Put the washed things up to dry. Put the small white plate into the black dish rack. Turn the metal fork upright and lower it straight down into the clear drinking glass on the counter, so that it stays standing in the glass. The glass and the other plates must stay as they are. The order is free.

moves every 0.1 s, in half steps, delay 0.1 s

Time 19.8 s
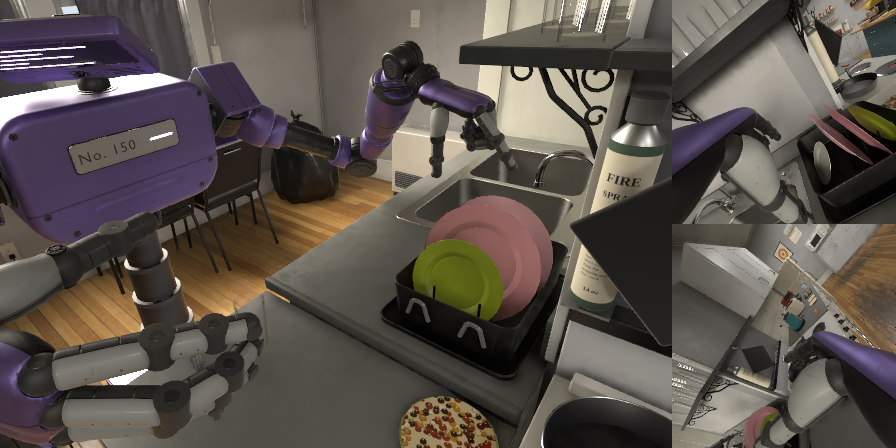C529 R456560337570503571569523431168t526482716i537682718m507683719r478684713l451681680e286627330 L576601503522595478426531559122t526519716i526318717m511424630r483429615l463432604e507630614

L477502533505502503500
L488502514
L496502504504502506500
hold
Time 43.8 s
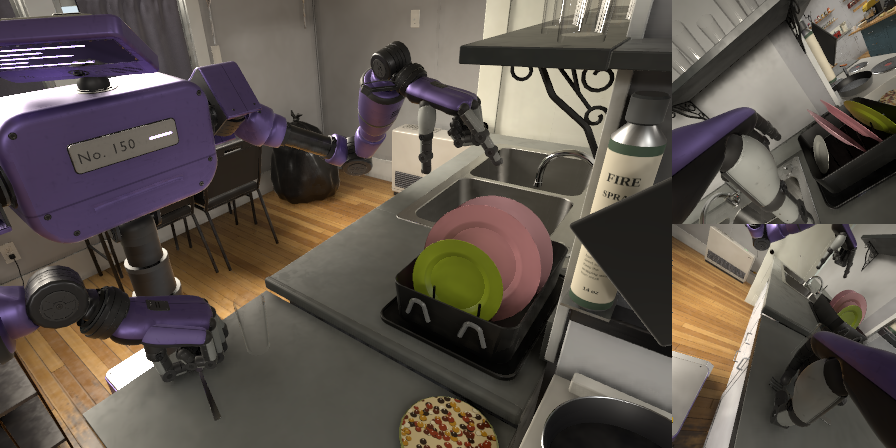C529 R413671410506600503586493551003t529559696i531601698m511576630r483570615l462568604e280589320 L571601509523595479426531560122t526519716i526318717m511424630r483429615l463432604e503632623

Ri502490495m500499494r500500495l502501495
Rt501510497i502489496m500500494r500500495l501501496
Rm500500494r500501495l501501496
Rm500500494r500501495l501501496
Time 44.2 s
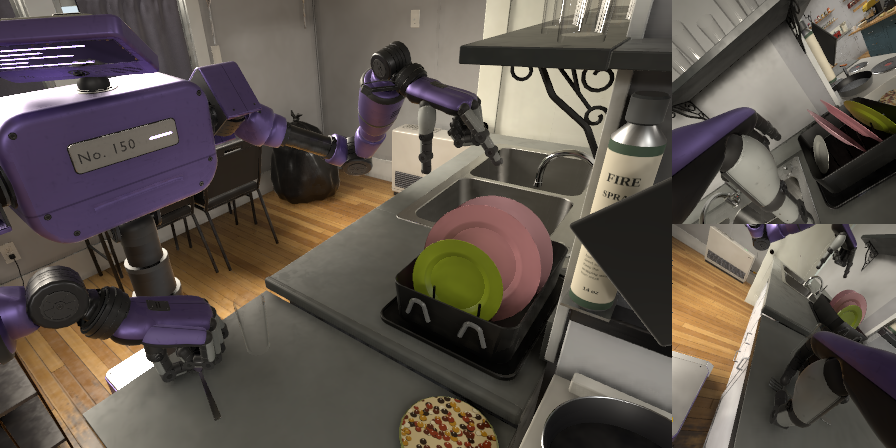C529 R413671410506600503586493551003t529559695i531600698m512576622r483570609l463570598e281589320 L571601509523595479426531560122t526519716i526318717m511424630r483429615l463432604e503632623

Rm500500495r500501495l500501496
Rm500500495r499501495l500501496
Rm500500495r499501495l500501496
Rm500501496r499501496l500501496
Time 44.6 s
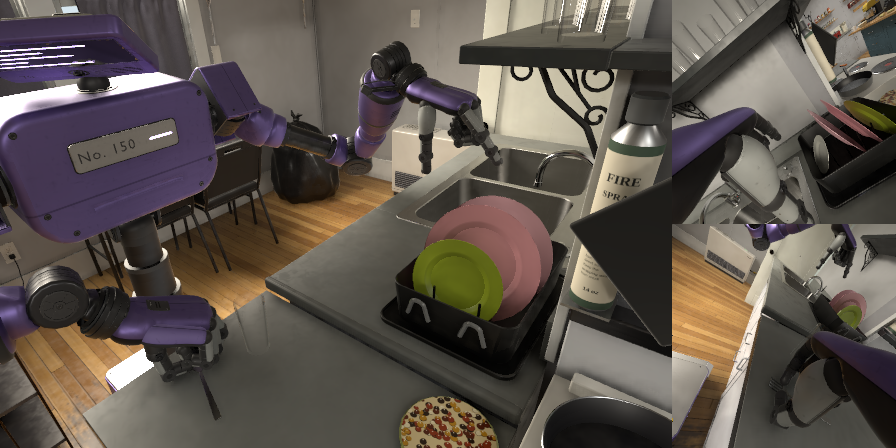C529 R413671410506600503586493551003t529559696i531600698m512576615r483571602l462571593e280589320 L571601509523595479426531560122t526519716i526318717m511424630r483429615l463432604e503632623

R499500502504502500500m500502497r500502497l500501497
R499496502509504500500
R501486498514508498500t501511496m500502498r499503499l500501499
R500474496521512497500
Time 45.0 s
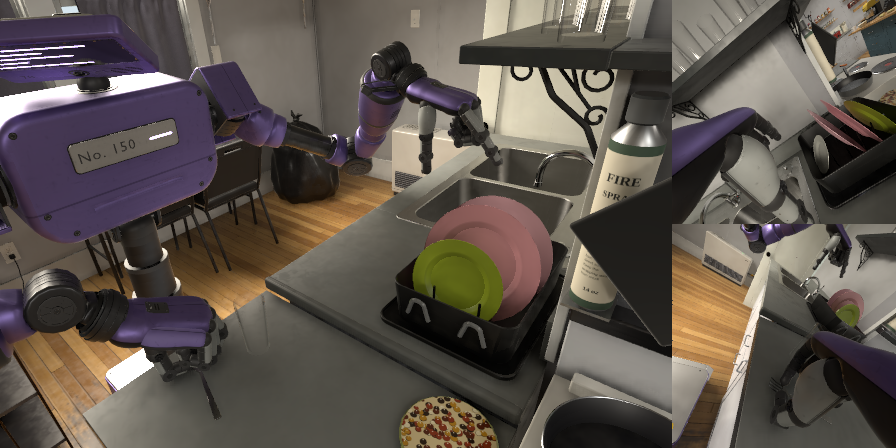C529 R413671410506600508587491548004t529559696i531600699m512577611r483573599l462573589e279589320 L572601509523595479426531560122t526519716i526318717m511424630r483429615l463432604e503632623

R502466492528516498500
R504464488530518497500
R506464487533520496500
R505464485533520496500
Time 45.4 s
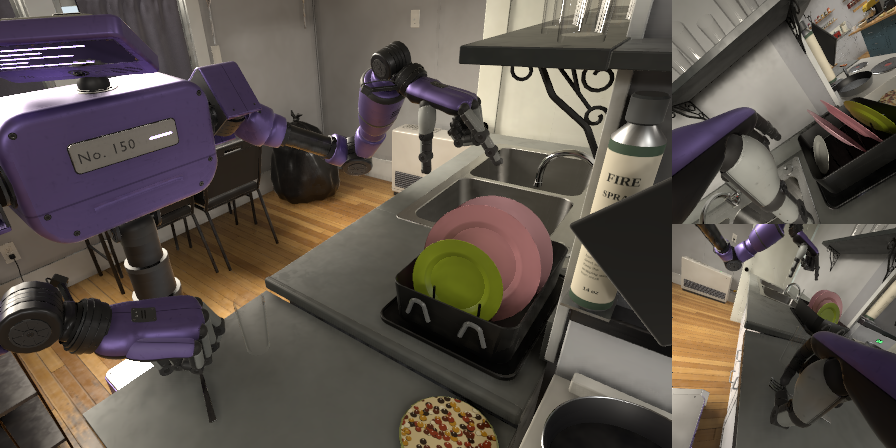C529 R414663409510596527592481535004t529559696i531600699m512579610r482575598l461573589e270590321 L572601509523595479427531560122t526519716i526318717m511424630r483429615l463432604e503632623

R506466483533520496500
R507466481533520496500
R507474486528516498500e482534509
R505480489519512498500e493548510
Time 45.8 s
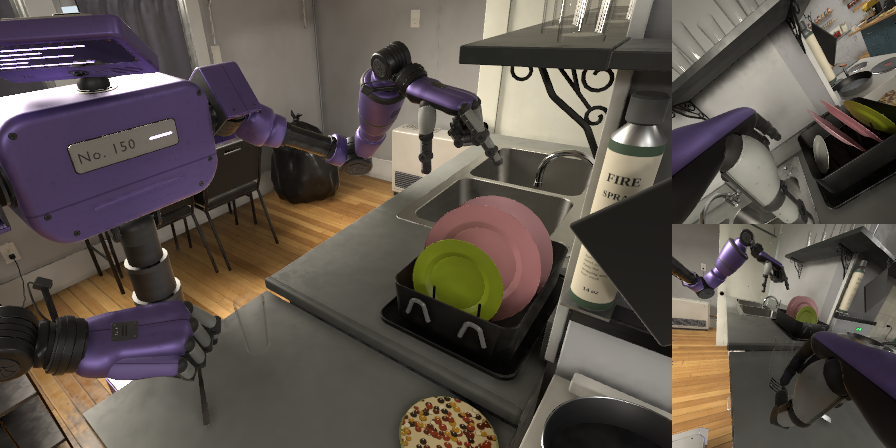C529 R416655406517587547595472516004t529559696i531600699m512579610r482575598l461573589e259591324 L571601509523595479427531560122t526519716i526318717m511424630r483429615l463432604e503632622

R504486493514510498500e497550510
R504486493514510498500e500542509
R504484491519510498500e496540509
R507478486523514498500t502509497i501490495r500501499e492544512
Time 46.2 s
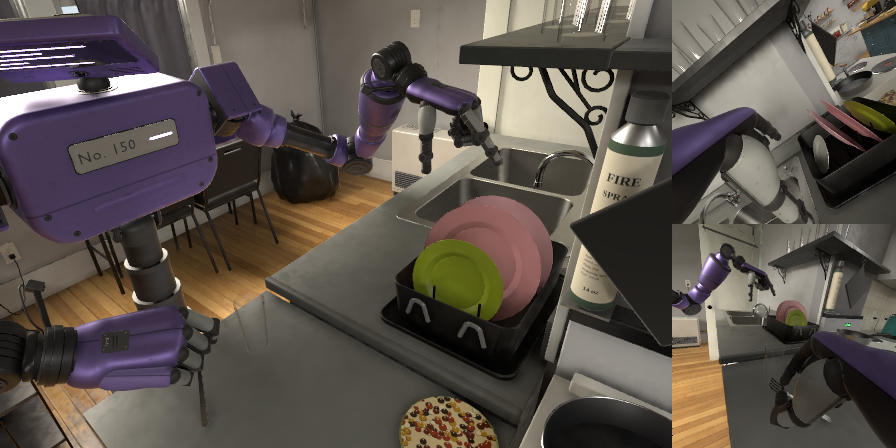C529 R418652404522580555595470506004t529559696i531600699m512579610r482575598l461573589e254598326 L571601509523595479426531560122t526519716i526318717m511424630r483429615l463432604e504632622

R512476481528516498500t502510496e491548513
R512476477530518497500i502489494e490550515
R511476474531518496500t502511496e489552517
R509478473531518496500e488554519
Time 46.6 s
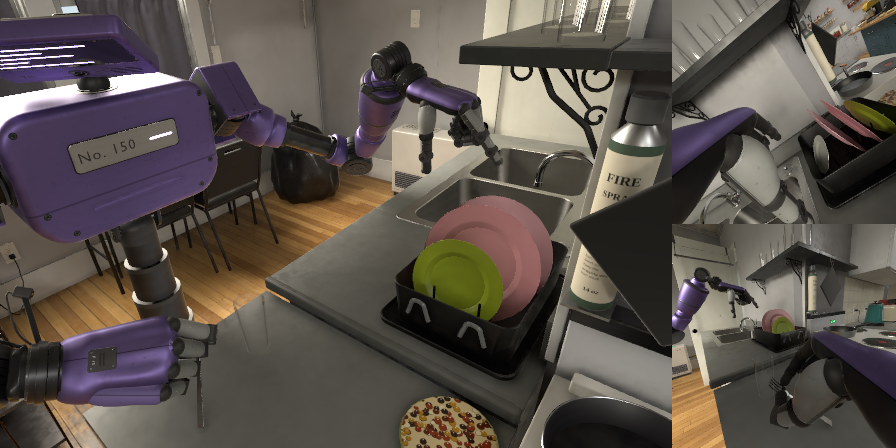C529 R421646400530567568595470488004t529559696i531600699m512579610r482575598l461573589e248605329 L572601509523595479426531560122t526519716i526318717m511424630r483429615l463432604e503632622

R508478470533518496500e492554521
R507480468533520496500e491556522
R507482468533520496500e493558523
R505486467533518496500e494560526
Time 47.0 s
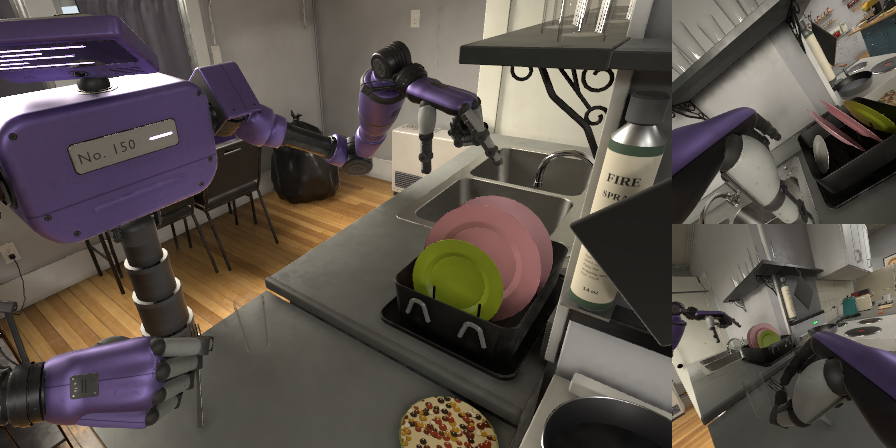C529 R424640394542549576591472468004t529559696i531600699m512579610r482575598l461573589e242612334 L571601509522595479426531560122t526519716i526318717m511424630r483429615l463432604e504632622

R505486464535518497500e495562527
R503488463535520497500e495562529
R501488462535520497500e495566531
R500482464533518496500e498570535
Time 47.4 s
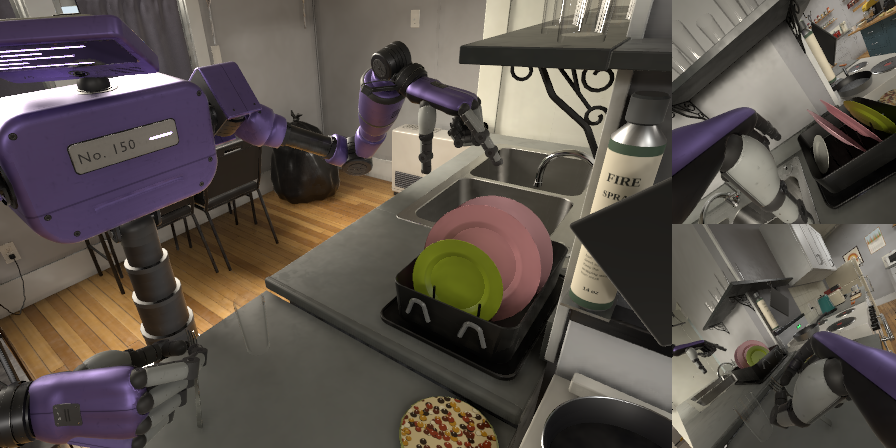C529 R426636386554529579584481449004t529559696i531600699m512579610r482575598l461573589e236620339 L571601509522595479426531560122t526519716i526318717m511424630r483429615l463432604e504632622

R499474466533518496500e499564533
R500456473534518495500e504540520
R501442480531518496500e506508501
R503444495521512497500
